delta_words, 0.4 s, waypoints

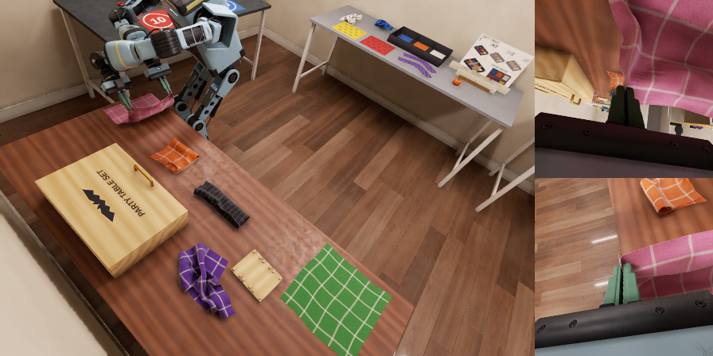R -315 889 1193, 55 67 -50, -67 -1 -74, 2. L -451 886 1040, 55 67 -50, 67 1 74, 2. Base. Camera 1005, 15 76 63, 98 -19 0

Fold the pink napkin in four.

R left 16 down 9 away 14 tipnear 2 tipright 2 close 1 L left 17 down 8 away 14 tipnear 2 tipright 2 close 2 B500500500
